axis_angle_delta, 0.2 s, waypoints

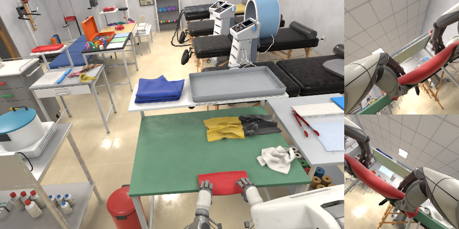R 625 -79 9, 85 16 -50, 49 11 86, 27, tips 15 26 134, 24 69 136, 7 69 135, -11 70 131. L 633 83 10, 83 -24 -50, -48 16 -86, 28, tips 15 -26 134, 25 -69 136, 6 -72 135, -11 -69 131. Base. Camera -103 220 1028, 82 1 -57, -6 -99 -10

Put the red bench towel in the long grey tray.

right position: -0.3 -0.1 0.0; rotation: 0.58 0.81 -0.04 0.2; gripper: 1.3; thumb: 0.1 0.6 0.0; index: 0.0 -0.8 -0.1; middle: 0.0 -0.8 -0.1; ring: 0.0 -0.8 0.0
left position: -0.3 0.1 0.1; rotation: 0.53 0.85 0.02 0.6; gripper: 1.5; thumb: 0.1 -0.7 0.0; index: 0.0 0.8 0.0; middle: 0.0 0.8 0.0; ring: 0.0 0.8 0.0
base: -0.1 0.0 0.0
